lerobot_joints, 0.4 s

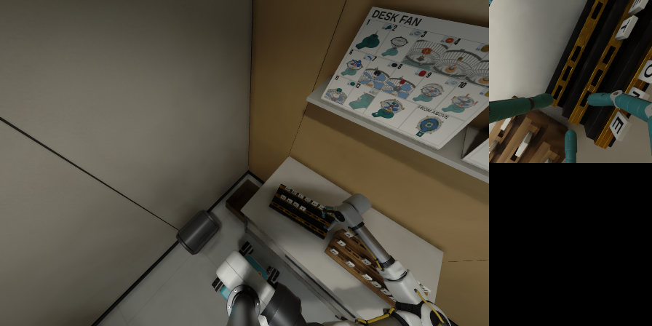R joints 75 44 -78 117 80 -95 67, 525 -148 168, 1 1 -100, 100 8 1, 49, tips 0 -31 199, 27 16 199, -27 16 199. Torso joints 433. Base. Camera 36 40 1126, 41 38 -83, 67 -74 0
{"j1.pos": 75.2, "j2.pos": 44.3, "j3.pos": -78.4, "j4.pos": 116.9, "j5.pos": 80.3, "j6.pos": -95.3, "j7.pos": 66.6, "grip.pos": 28, "thumb_x.pos": 0.0, "thumb_y.pos": -31.1, "thumb_z.pos": 199.1, "index_x.pos": 26.7, "index_y.pos": 15.9, "index_z.pos": 199.4, "middle_x.pos": -26.8, "middle_y.pos": 16.2, "middle_z.pos": 199.0, "t1.pos": 433.3, "forward.pos": 0.0, "left.pos": 0.0, "turn_left.pos": 0.0}

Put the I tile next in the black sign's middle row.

{"j1.pos": 73.2, "j2.pos": 58.2, "j3.pos": -78.0, "j4.pos": 118.2, "j5.pos": 80.8, "j6.pos": -91.6, "j7.pos": 58.0, "grip.pos": 28, "thumb_x.pos": 0.0, "thumb_y.pos": -31.6, "thumb_z.pos": 199.2, "index_x.pos": 26.9, "index_y.pos": 16.0, "index_z.pos": 199.4, "middle_x.pos": -26.7, "middle_y.pos": 16.2, "middle_z.pos": 199.0, "t1.pos": 433.4, "forward.pos": 0.0, "left.pos": 0.0, "turn_left.pos": 0.0}
